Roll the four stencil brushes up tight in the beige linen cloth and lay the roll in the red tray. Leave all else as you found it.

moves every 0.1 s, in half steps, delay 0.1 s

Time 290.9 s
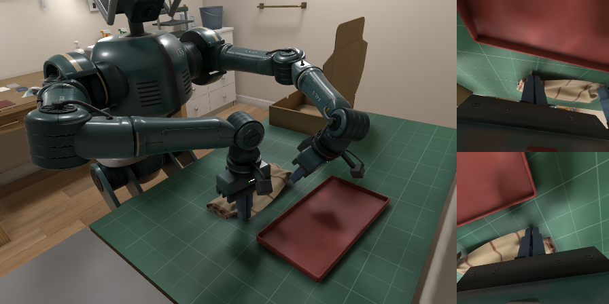C529 R500613376497600503419499441003e434544349 L533610407462584540427499432002e538550457

R496498490
hold
hold
hold
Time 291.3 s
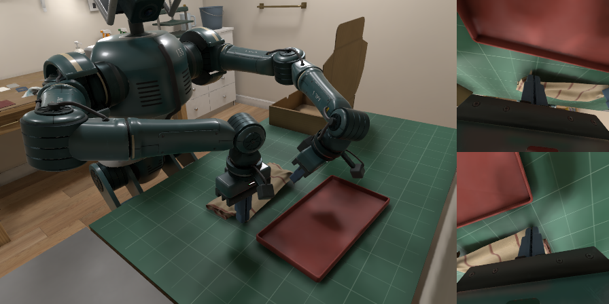C529 R500613374495600506420499440002e433544349 L533610406462584540427499432002e538550457

R503502497501498501500 L503506500496500496500
R504504496504496504500 L503512497493500493518
R507504496506496506500 L503514497491500492500
R507504496506496506518 L500510497493500493500
R506504497504496504500 L499506499496500496500
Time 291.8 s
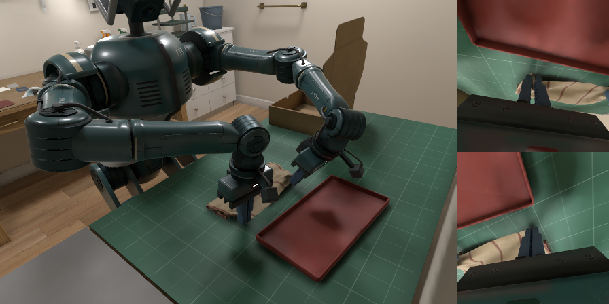C529 R500613373492599508421499438002e434545349 L534612406466587536427499432013e540550459

R504502499 L499502499
R503500497501498501500
L500498500
R500500500 L500496500499500499500
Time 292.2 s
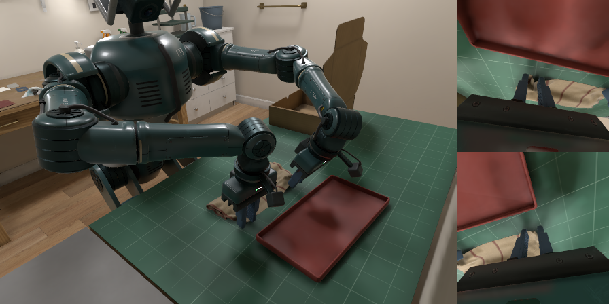C529 R501614372490599510423498437020e436546350 L534613406467588535427500432020e541549460

R500496500499502499500 L501490499496500496500
R500484500497504497500 L504474499490500490500
R500470497496508496540 L506460500484496485540e522456538
R497460500494514494540 L499462507487476482540e525452546
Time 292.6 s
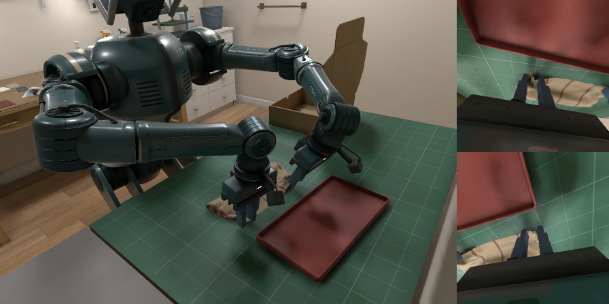C529 R501613372491599509422498437020e435545350 L534610406470590532427500432020e542547462

R492460503491522494540 L492476517493452485540
R485472510496540496538 L485488524497438486538
R480484514500556497500 L482492527498432487500
R476492519504566499500 L481496529498428487500
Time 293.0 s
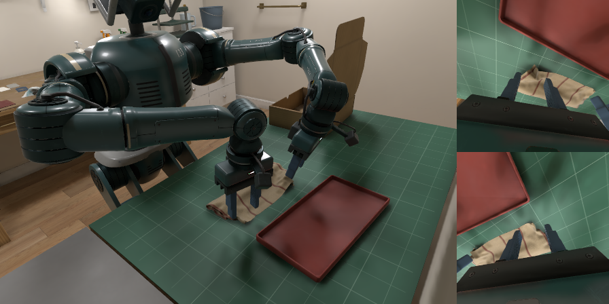C529 R500605373496600506412499452052e431540348 L533604409475595518449503414052e548539474

R472494520503568500500e470488491 L482498530500426489500
R472496520503568500500e467486491 L482498530500426489500
R472496520504566499500e469488492 L482498530501428487500
R473496519504566499500 L482498530501428487500
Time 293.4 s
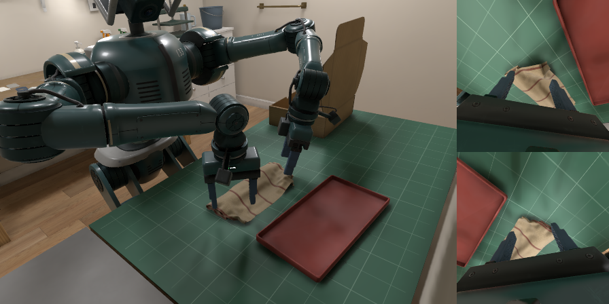C529 R495604377501600509400501498072e425538346 L529604415479598505499505400072e551534486

R473494519504566499500 L484496529498428487500
R472496520504568499500 L485496530498428487500e496464533
R473498519504564499500 L485498530500430489500
R479504513503552500500 L486504526501442490500
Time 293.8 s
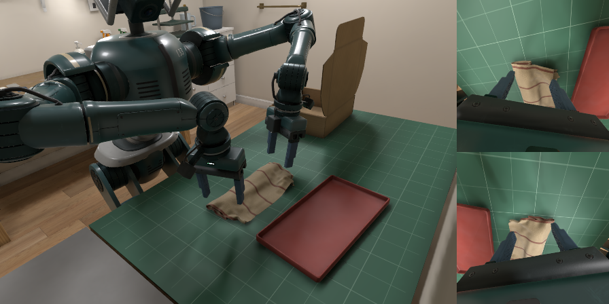C529 R489603381507599510410502544072e418537345 L526603421488599496549502413072e551528494

R487510510501536501500 L490512519501458493500
R494512506500518500500 L497512509500478497500
R497508503 L500508503
hold
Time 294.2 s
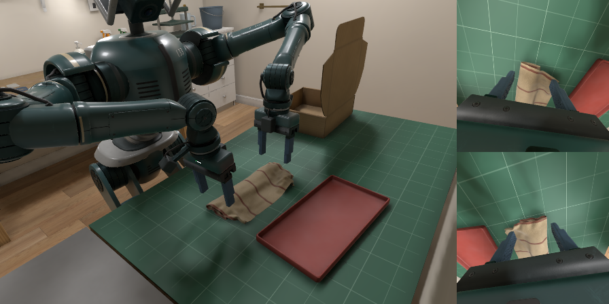C529 R486604384510599509426501567072e416537344 L524605425496600494574499432072e551525496

hold
hold
R499506504499502501500 L496504504500504500488
R499514513496504504500 L489512512500510500500
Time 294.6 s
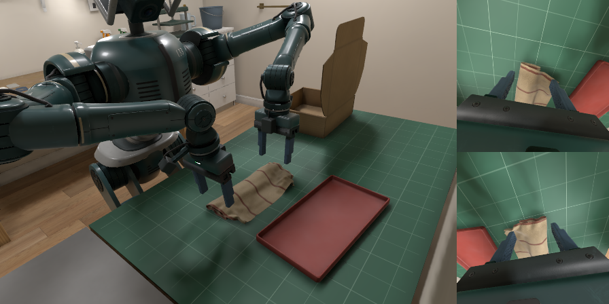C529 R486605384510599509426502567072e415537344 L524605425496600494574499432071e551525496

R500524514496504504500 L488522513500512500500
R500530508 L493528507
R499534501 L496532501
R500532500 L499530499
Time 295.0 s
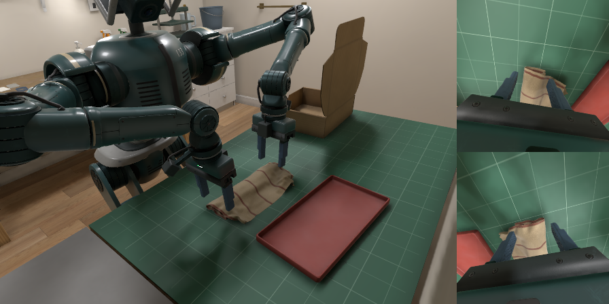C529 R486610386508599507427501569072e419538345 L522610427495600494569499428060e551527496

R500524500 L500524500
R500518500 L501518501
R500512500 L500512500
R500508500 L500508497
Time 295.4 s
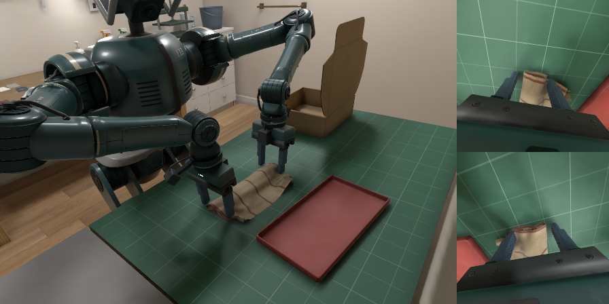C529 R486615386508599507427501569072e420541344 L521615427495600494569499428060e552530495

R500506500
L500502500
hold
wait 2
R500504500 L500502500
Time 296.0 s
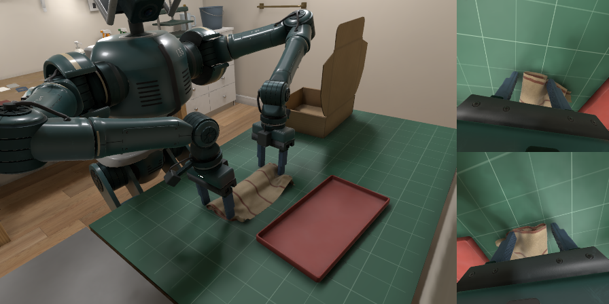C529 R486615386509599506428502569072e420542344 L521615427495600494569499428060e552530494

R501502499 L501504499
R504502496500500500488 L504506496501500499490
R508502491 L508504491
R513502490501500501476 L511502488500500500481
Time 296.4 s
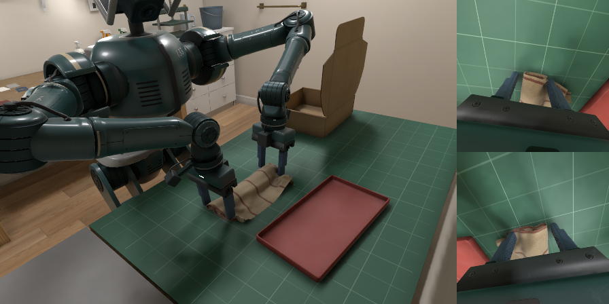C529 R486615385509599506428503569063e420542344 L522616426496600494569499428051e552530493

R513502490 L510502490
R508502491500500500490 L507502493500500500490
R508502491500500500490 L508502491500500500490
R510502490500500500490 L508502491500500500490
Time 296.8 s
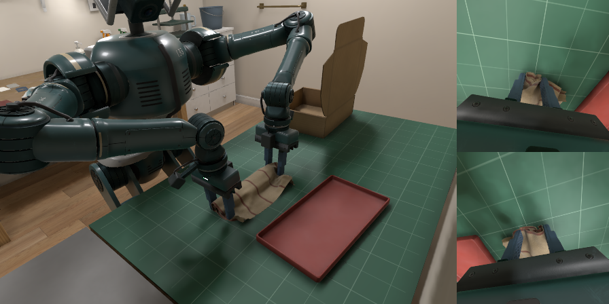C529 R488615383509599506428503569040e421542345 L524616425496600494570499428030e552531493

R511502491501500501490 L508502491500500500490
R511502491500500500490 L507502493500500500490
R508502491500500500490 L508502491500500500490
R508502491500500500490 L507502493500500500494
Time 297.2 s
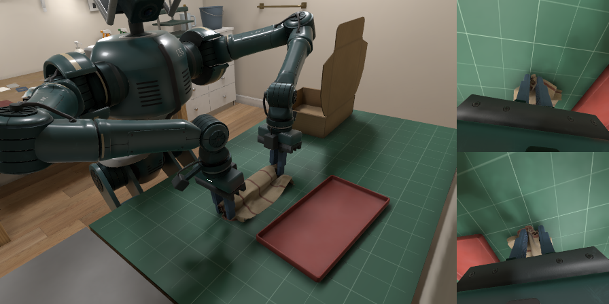C529 R491615381509599506428502569019e422542345 L525616423496600494569498428010e552531492

R507504493500500500491 L506502494500500500495
R504502496500500500493 L506504497
R503502497 L504504499
hold
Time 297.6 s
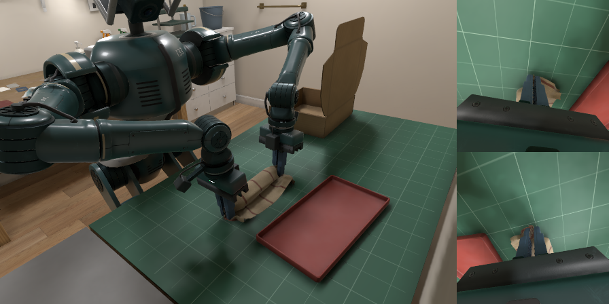C529 R492615380509599506428502569007e422542345 L526616422495600494569499428004e552532491

R500502500 L503502500
L501502501500500500490
hold
hold
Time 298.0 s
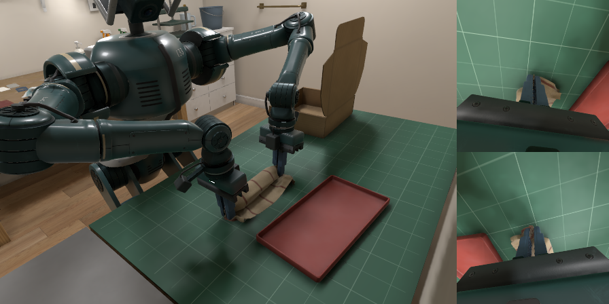C529 R492615380509599506428502569007e422542345 L526615422495600494569499428003e552532492

R500500500508500497500 L503500500
R500498500513500496500 L503498500
R499496499499500499500
R500496500483500503500 L500496500
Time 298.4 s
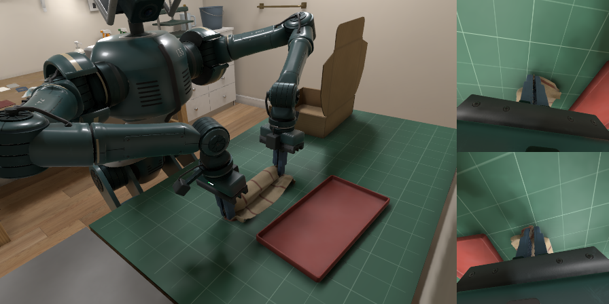C529 R492615380510599511428500569007e420543344 L526615422495600494569499428003e552532492

R501496501492500503500
R500498500508500500500 L500496500
R500498497508500500500 L500496500
R500496500499500501500 L500496500
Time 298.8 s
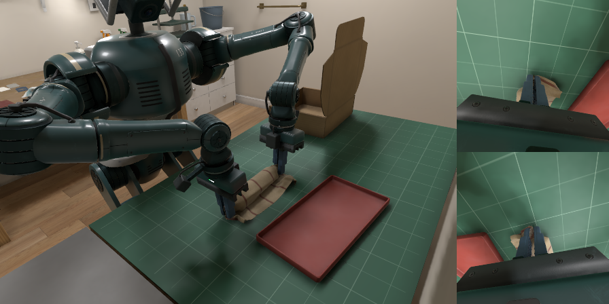C529 R492614380509599508428501569007e421542345 L526615422495600494569499428003e552531492

R501496501
R500500500497500500500
hold
hold
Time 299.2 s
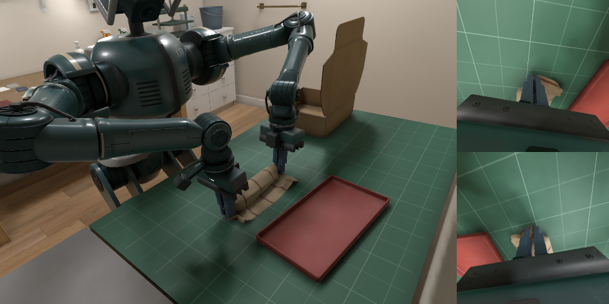C529 R492614380509599506428502569007e422542345 L526614422495600494569499428003e552531492

R500498500
hold
hold
R500502500
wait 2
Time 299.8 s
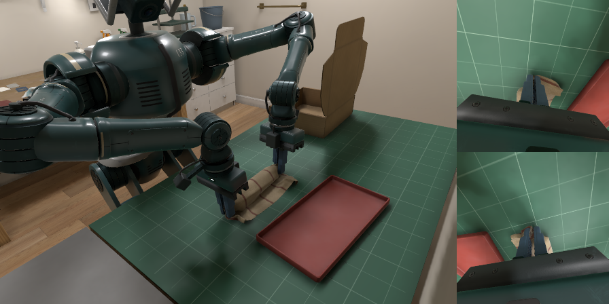C529 R492614380509599506428502569007e422542345 L526614422495600494569499428003e552531492

hold
R500502500
R500504500
R500506500
hold
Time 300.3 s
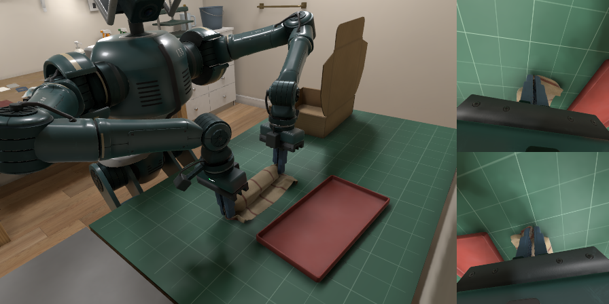C529 R492614380509599506428502569007e422542345 L526614422495600494569499428003e552531492

hold
hold
hold
R500502500
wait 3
R500490500 L500490500
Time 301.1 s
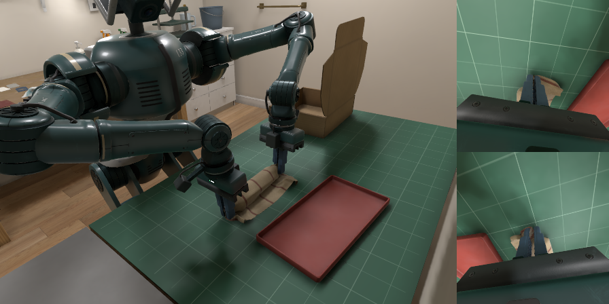C529 R492615380509599506428502569007e422542345 L526614422495600494569499428003e552531492

R500480500 L500482500
R500476500 L500478500
R500476500 L500480500
R500476500 L500478500
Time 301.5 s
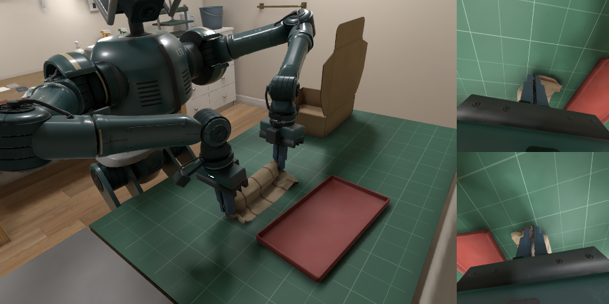C529 R492611380509599506428502569007e421541345 L526611422495600494569499428003e552530493

R500476500 L499478501
R500486500
hold
hold
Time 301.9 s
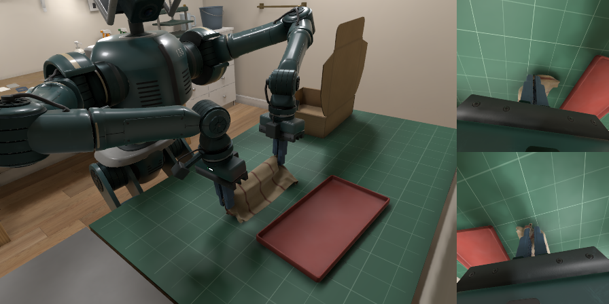C529 R492607380509599506428502569007e421539345 L526607422495600494569499428003e551528494

hold
R513488493500502500500 L515492490500502500500
R528478483500504500500 L532484478500504500500
R543482472500506500500 L547486465500506500500
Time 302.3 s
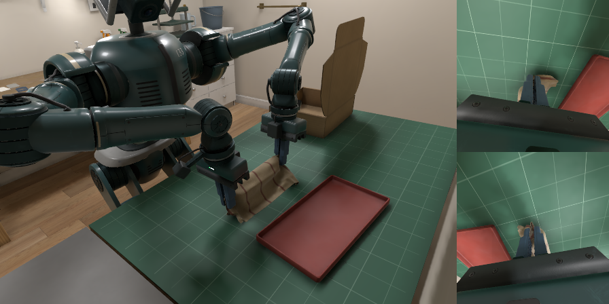C529 R493606379509599506428502570007e421539345 L528606421495600494569499427003e551528494

R552494464500506500500 L554496461500506500500
R556504459500506500500e540498513 L561502456500506500500
R559506459500506500500e541500515 L560506455499506499500
R554506461 L559504457
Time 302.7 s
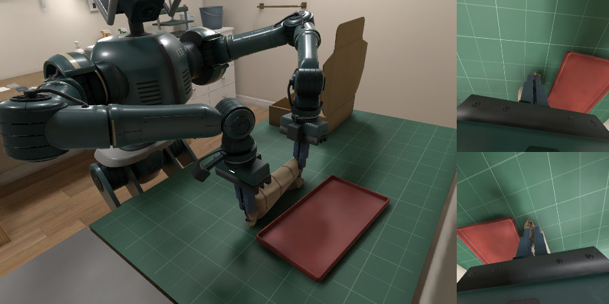C529 R504605371509599506431502573007e428539347 L540606412494600494566499424003e551531489

R547504462500504500500 L553504459
R540504464 L549504461500502500500
R539504465 L545504462
R536506468 L538504464
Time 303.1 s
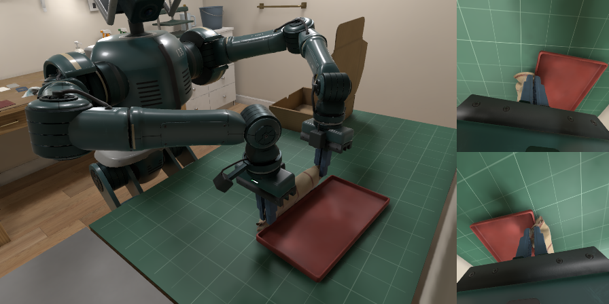C529 R514606363508600506433501574007e435540350 L551607404494600495564499423003e550534482

R533506468 L535506467
R532506467 L533506468
R531506468 L533506465
R532506470 L533504465
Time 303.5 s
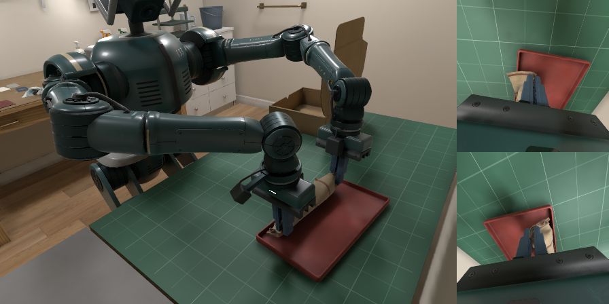C529 R521607356508600506433501574007e443543354 L559608396494600494564499423003e547539472

R529504473 L531504468
R518504481 L519504480
hold
hold
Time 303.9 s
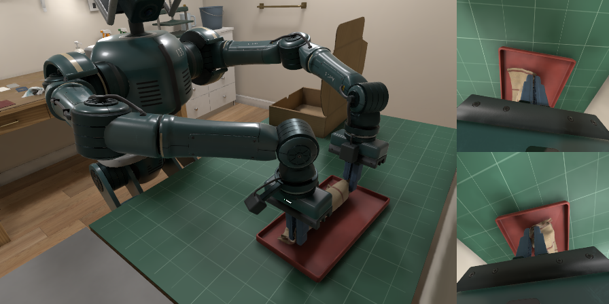C529 R525608352508600506433501574007e447545357 L563609391494600494564499423003e544542466

R500500500
hold
L500500500
hold
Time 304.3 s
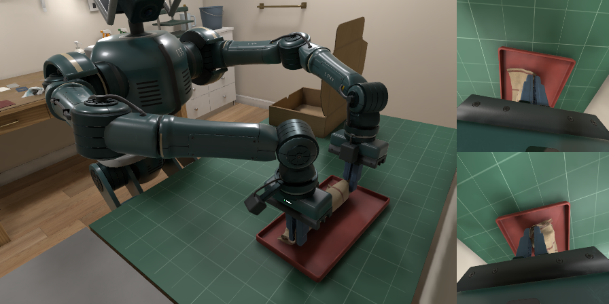C529 R525608352508600505433502574007e447545357 L563609391495600494564499423003e544542466

L500502500499500499500
R496502504497500497500 L499504501496500496500
R492504509496500496500 L497508503493500493500e510488518
R490504510494500494500 L497510503491500492500
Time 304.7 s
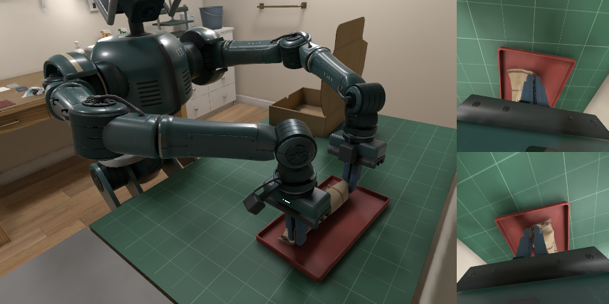C529 R525608352510599504433503574007e446545356 L563610391496600492564496423003e545541467

R490506510494500494500 L496510504491500492500
R492506509494500494500 L497508506490500490500
R493508507493500493500 L497504503488500489500
R494510506491500492500 L497504503487500488500
